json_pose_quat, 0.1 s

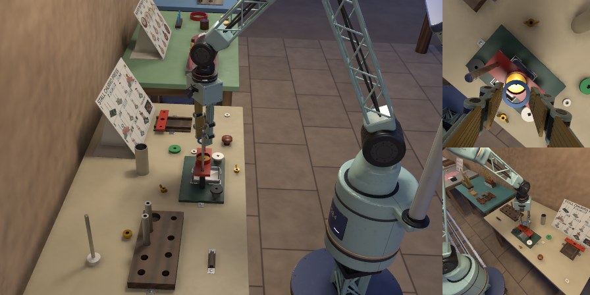R 602 -268 212, -1 0 -100, 34 -94 0, 48. Base. Camera 932 1166 1185, -22 -79 -57, -97 24 4
{"arm": {"position": [0.602, -0.268, 0.212], "rotation": [0.002, -0.985, -0.171, 0.003], "gripper": 0.048}, "base": [0.000, 0.000, 0.000]}

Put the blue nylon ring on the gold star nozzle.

{"arm": {"position": [0.602, -0.268, 0.194], "rotation": [0.000, -0.985, -0.171, -0.001], "gripper": 0.038}}
